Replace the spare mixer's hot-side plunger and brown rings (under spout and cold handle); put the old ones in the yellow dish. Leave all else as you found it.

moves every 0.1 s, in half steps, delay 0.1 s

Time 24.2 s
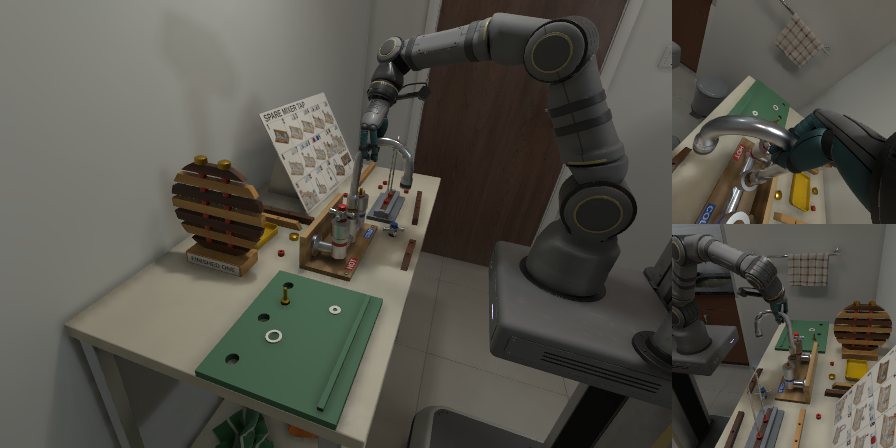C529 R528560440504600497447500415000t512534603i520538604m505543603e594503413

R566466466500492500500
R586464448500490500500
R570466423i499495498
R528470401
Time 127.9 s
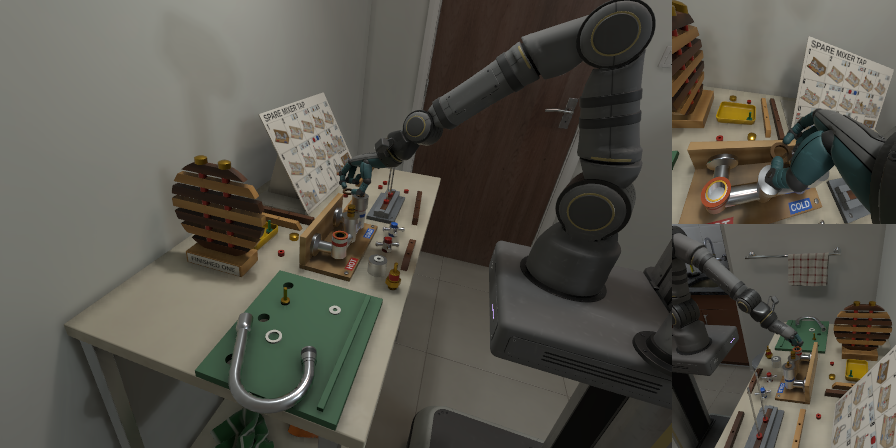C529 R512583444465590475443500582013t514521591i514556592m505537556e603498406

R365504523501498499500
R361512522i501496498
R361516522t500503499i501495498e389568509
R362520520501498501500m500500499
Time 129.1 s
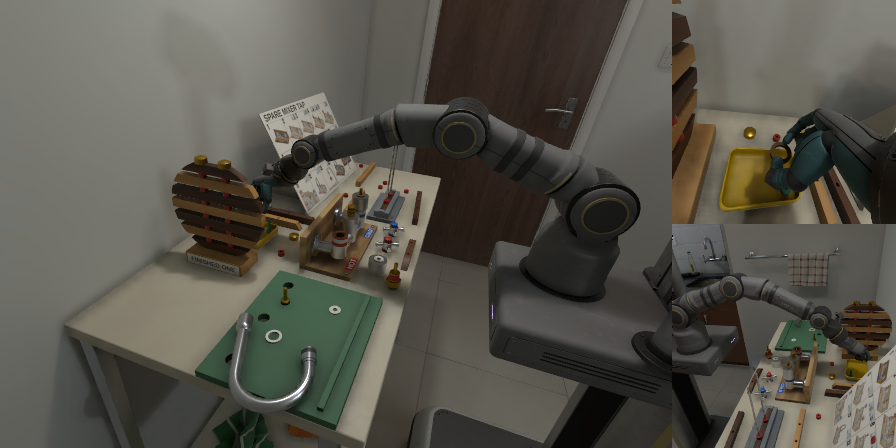C529 R460606452467591475441501580013t514521591i515556592m505538553e562537414

Rt500503498i501495498
R500512503t499502499i500497499m500500501
Rm500499502
Rt500502499m500499503
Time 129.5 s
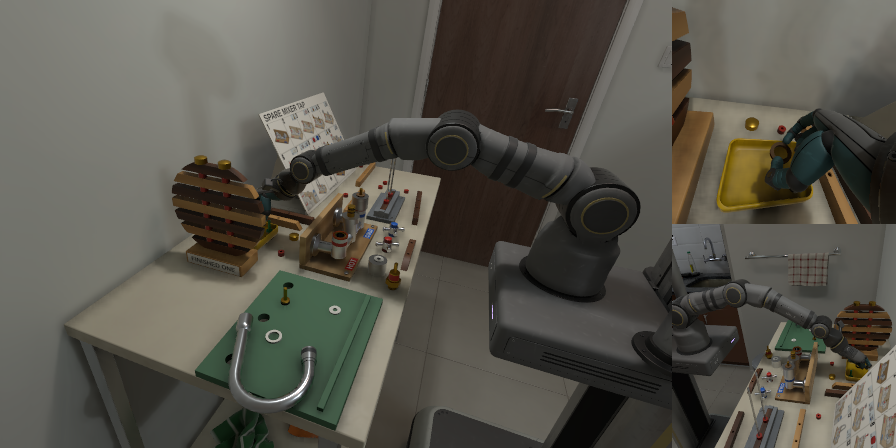C529 R459612452466591475441500581013t514521591i514556592m505538553e560543415

hold
hold
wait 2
R503498500
hold
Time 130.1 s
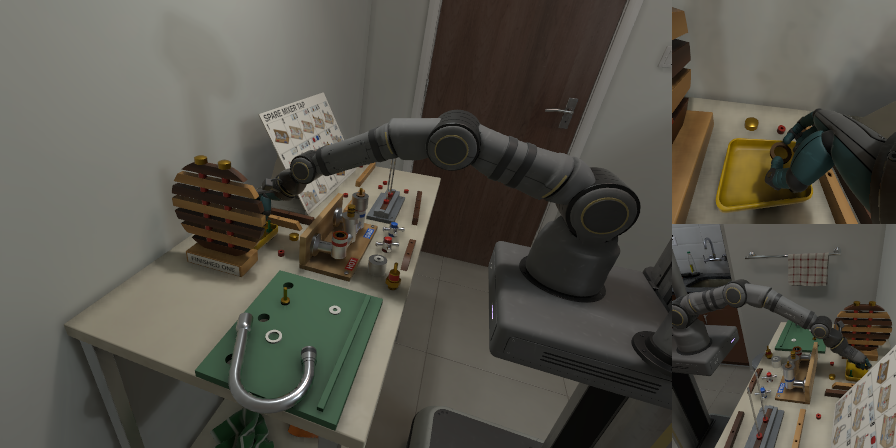C529 R459612452466591475441500581013t514521591i514556592m505537556e560543415

hold
hold
R500516500500498500500
R500530500
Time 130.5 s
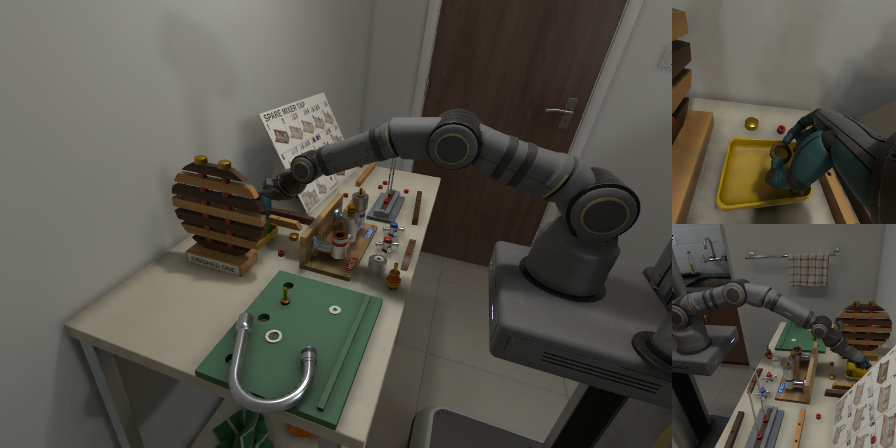C529 R459612452466591475441500581013t514521591i514556592m505537556e560542415

R500538500
R499534501501498501500
R500524500
hold
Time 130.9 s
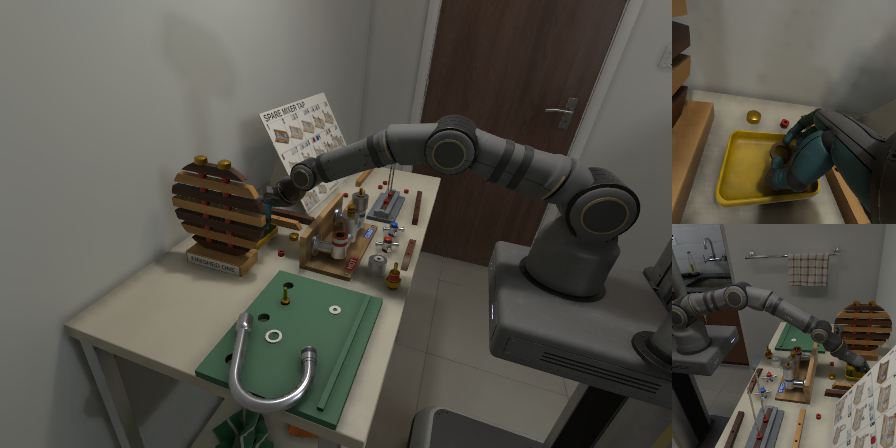C529 R459617452467591475440500580013t514521591i514556592m505537556e559546416

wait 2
R501500501
hold
Rt500501499i500498499
Rt500499500i500499500
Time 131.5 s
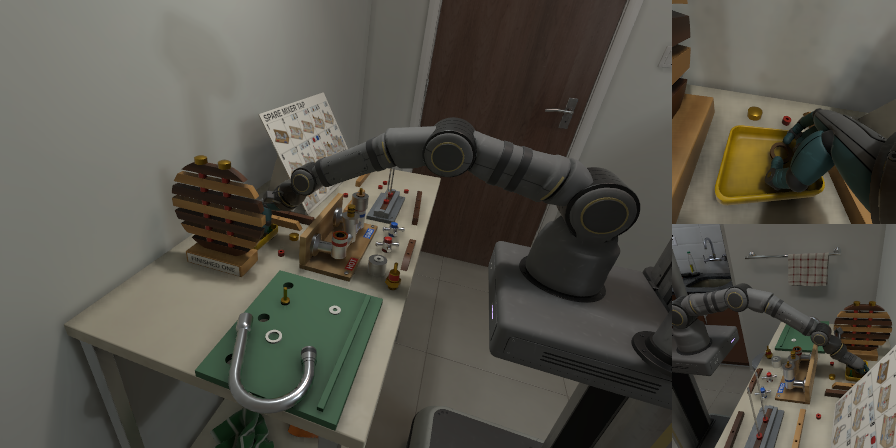C529 R459619452466591475440500580013t514521591i514556592m505537556e559547416

Ri500501500
Rt500498500i500502500
Rt500497500i500504500m500500501
Rt500498500m500500503
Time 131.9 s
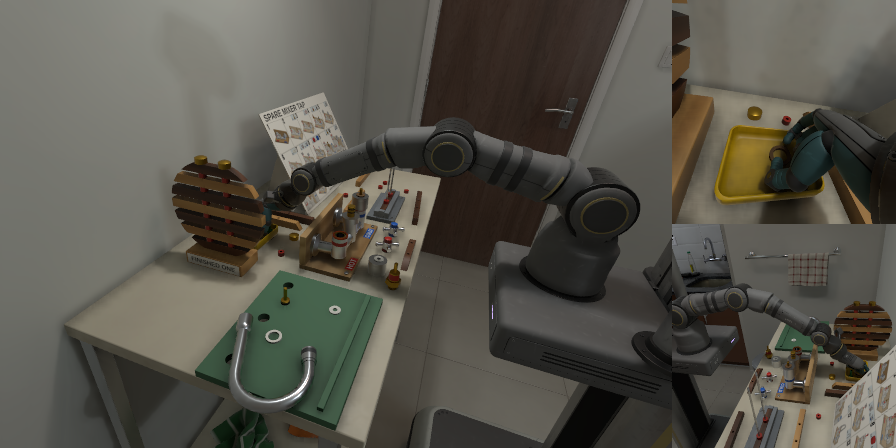C529 R459619452466591475440500580015t514520591i514558592m505537556e559546416

hold
hold
R500498500i499501500
hold
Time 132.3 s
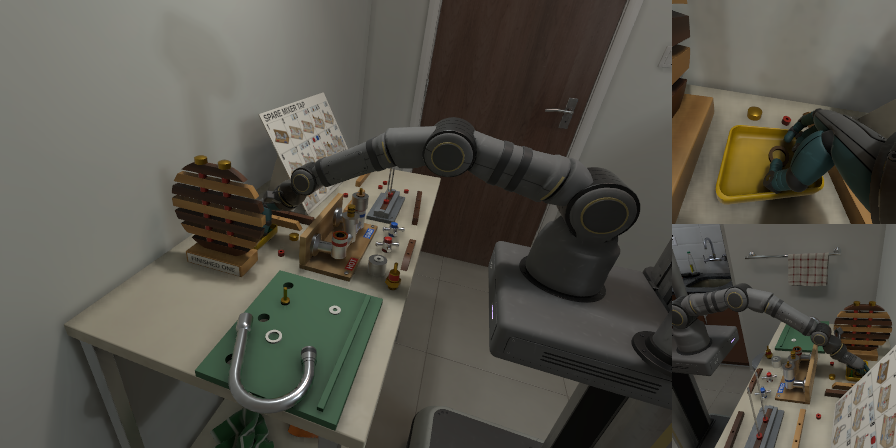C529 R459619452466591475440500580018t514518591i514560592m505537559e559546416

R500480500
R501450501
R504416501m500500502
R511388502
R527378506m500500503
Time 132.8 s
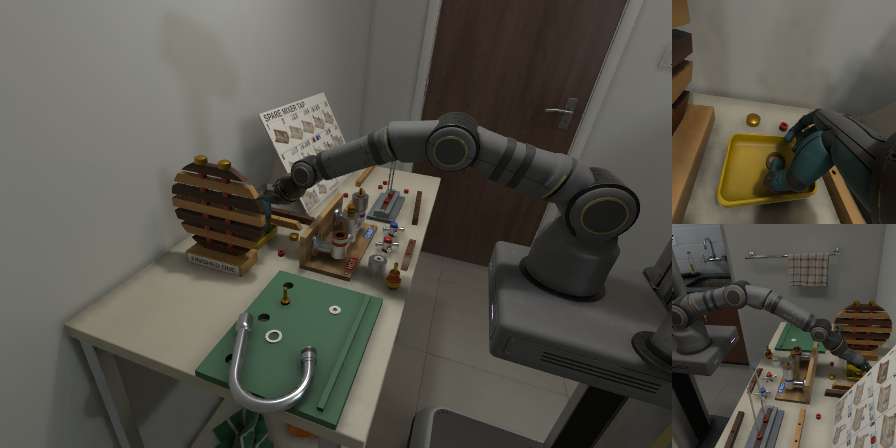C529 R460611452466591475440500580018t514518591i514561592m505537560e561540415

R547378508
R571392511501504496500
R594410513504508490500
R612434514507512487500
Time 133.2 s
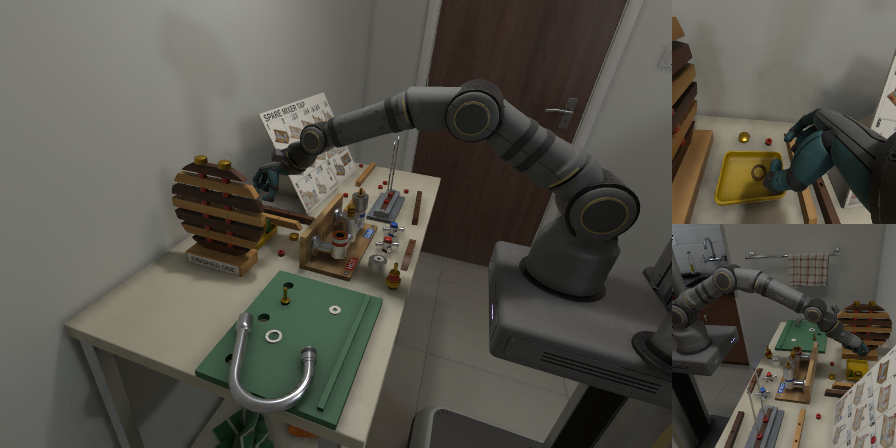C529 R466593453466591475440499580018t514518591i514561592m505537562e567527414

R624456516508514486500
R632472518508514486500
R634482520507514487500
R634486520507512487500
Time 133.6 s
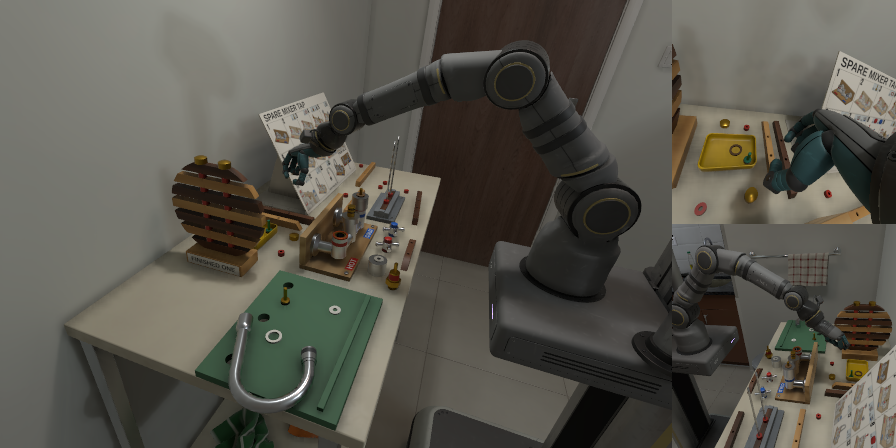C529 R485585456471594481446500584018t514518591i514561592m505537562e578512408

R634488520507512487500
R634488520507512487500
R634488520507512487500
R620498518505510488500
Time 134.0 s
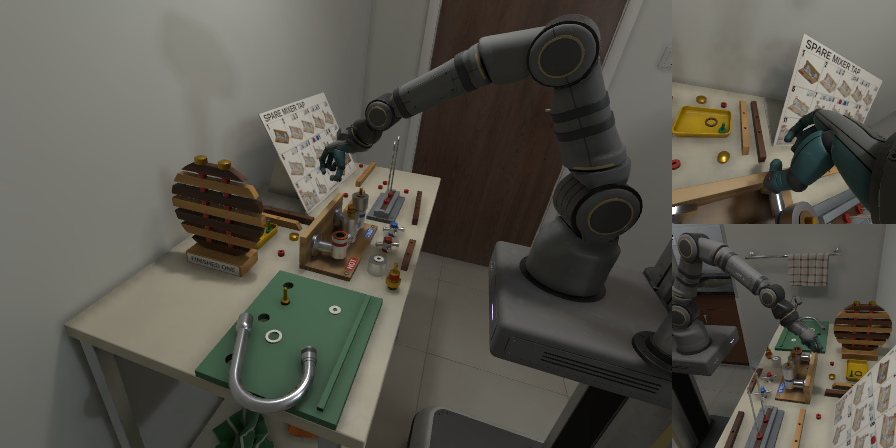C529 R507582459476596487452500588018t514518591i514561592m505537562e590503403

R594516513504508490500
R561526510
R530524506
R511516502500502497500
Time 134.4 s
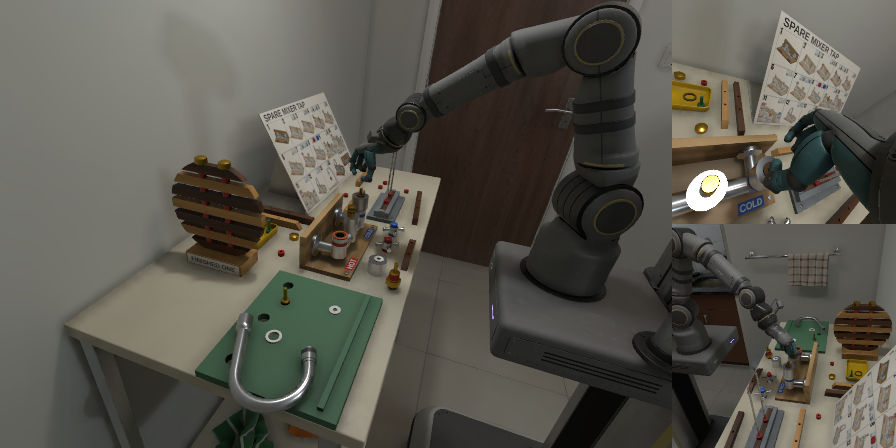C529 R524584461480598491456500590018t514518591i514561592m505537562e600499401

R503508503
hold
hold
hold
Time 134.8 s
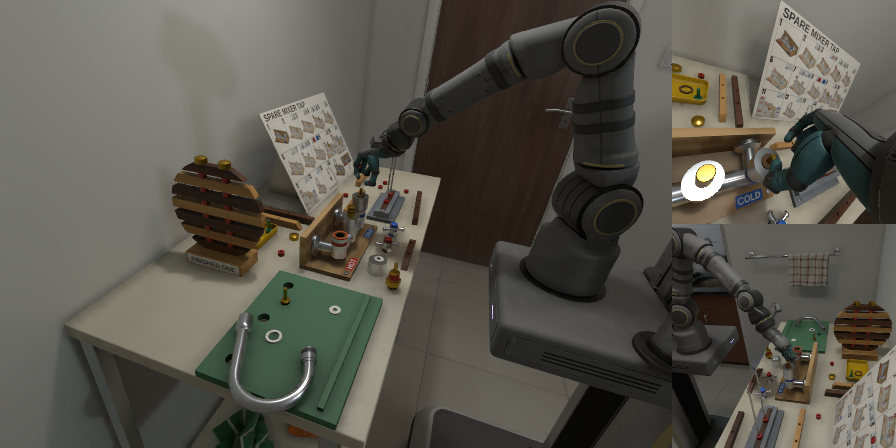C529 R525586462481598491457500590018t514518591i514561592m505537562e599499401

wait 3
R499500501
hold
hold
R499524501
R500546500
R500554500
R500546500
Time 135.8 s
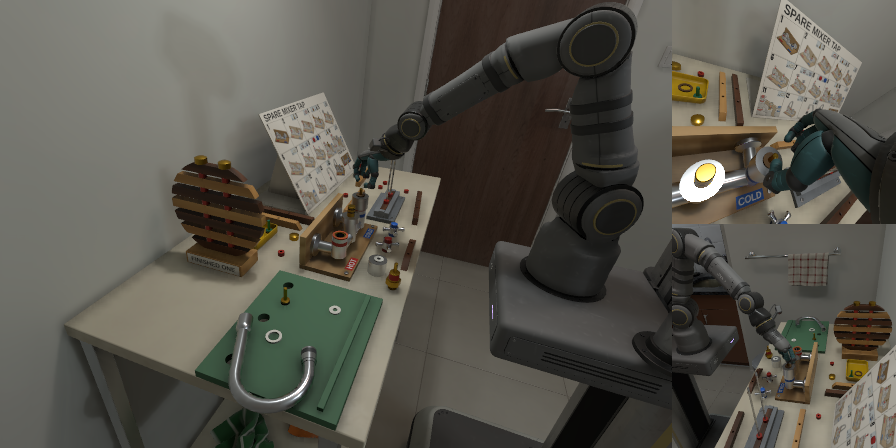C529 R525588462481598491457500590018t514518591i514561592m505537562e597500401

R500528500
hold
hold
hold
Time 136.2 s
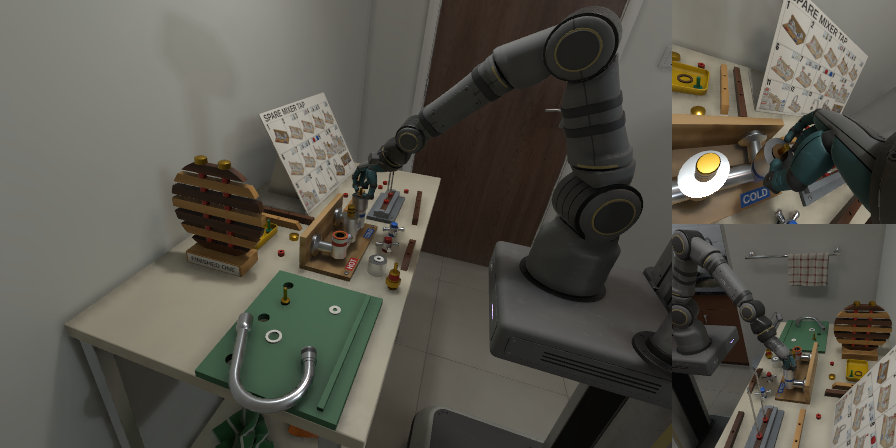C529 R525594462481598491457500590018t514518591i514561592m505537562e594501402

Rt500503500i500497500
Rt501505500i501495500
Ri501495500
Rt500503500i501495500
Ri501495500
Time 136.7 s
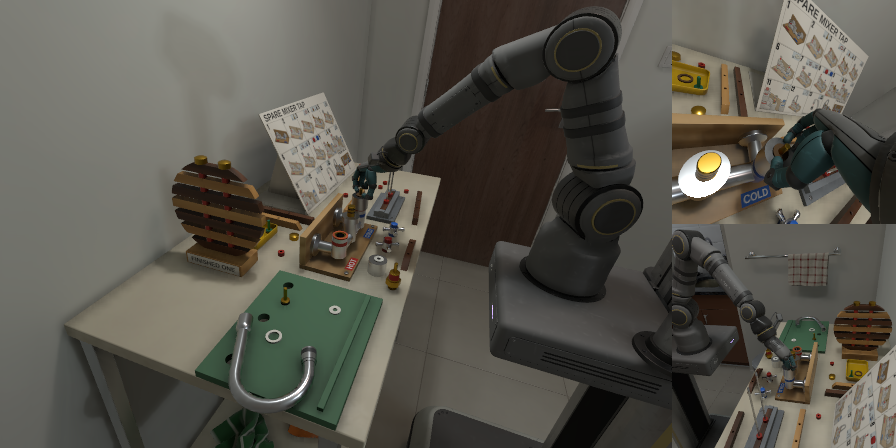C529 R525594462481598491457500590012t515522591i514557592m505537562e594501402

Rt500502500i501495500
Rt500499499i500499499
Rt500501498i500498498m500500499
Rt500502498i500497498m500500497
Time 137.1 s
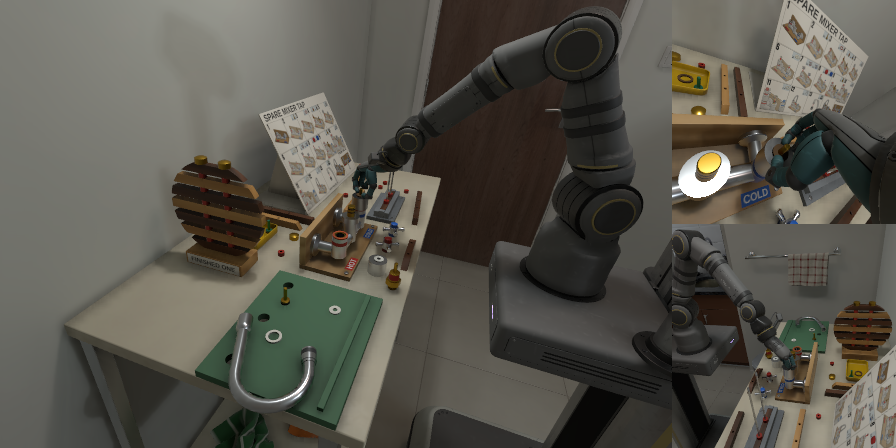C529 R525594462481598491457500590010t515523591i515553592m505537562e594501402

R500492500t500501499
R500484500m500500497
R499478501t500501500m500500497
R500476503
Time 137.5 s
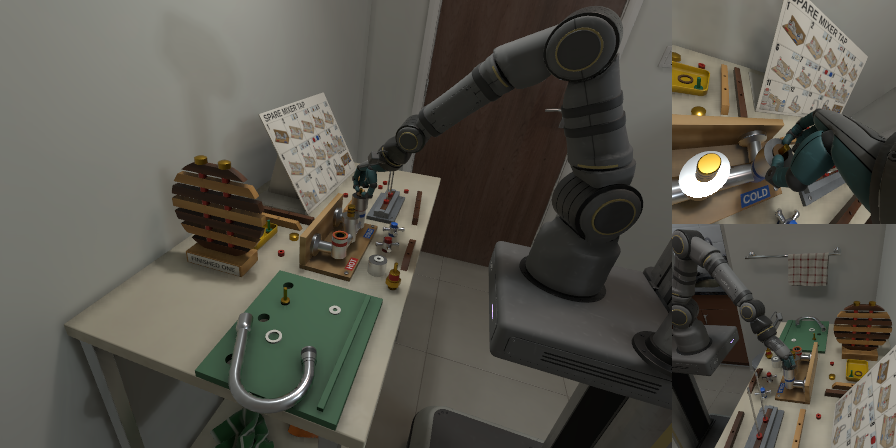C529 R525593461481598491457500590010t515523590i515553592m505537559e594501402

R500474503
R501474501
hold
hold
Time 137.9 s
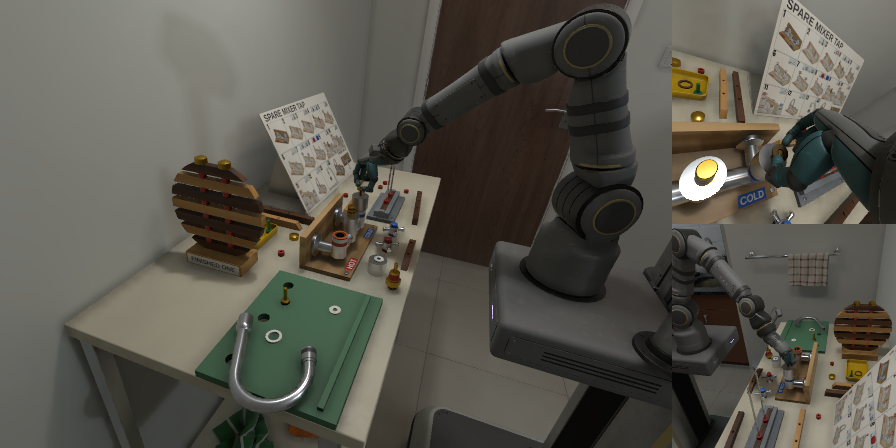C529 R525589462481598491457500590010t515523591i515553591m505537557e597500401

hold
R499498501
hold
hold
R496466499
